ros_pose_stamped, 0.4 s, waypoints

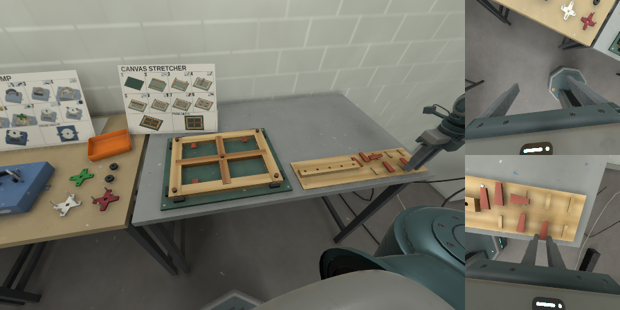R 251 -837 35, 0 0 -100, -26 -97 0, 21. L 341 431 302, 0 0 -100, 28 -96 0, 128. Base. Head -25 46. Camera 125 -36 566, 63 -29 -72, -42 -91 0
right_pose: {position: {x: 0.2510, y: -0.8374, z: 0.0345}, orientation: {x: -0.991, y: 0.130, z: 0.001, w: 0.001}}
right_gripper: {position: 0.0215}
left_pose: {position: {x: 0.3406, y: 0.4313, z: 0.3025}, orientation: {x: 0.990, y: 0.141, z: -0.002, w: 0.002}}
left_gripper: {position: 0.1280}
base: {forward: 0.0000, left: 0.0000, turn_left: 0.000}
head: {pan: -0.435, tilt: 0.801}

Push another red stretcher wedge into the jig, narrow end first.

right_pose: {position: {x: 0.2774, y: -0.7842, z: 0.0703}, orientation: {x: -1.000, y: -0.023, z: -0.017, w: -0.005}}
right_gripper: {position: 0.0185}
left_pose: {position: {x: 0.3402, y: 0.4318, z: 0.3024}, orientation: {x: 0.990, y: 0.141, z: -0.002, w: 0.002}}
base: {forward: -0.0001, left: 0.0001, turn_left: 0.000}
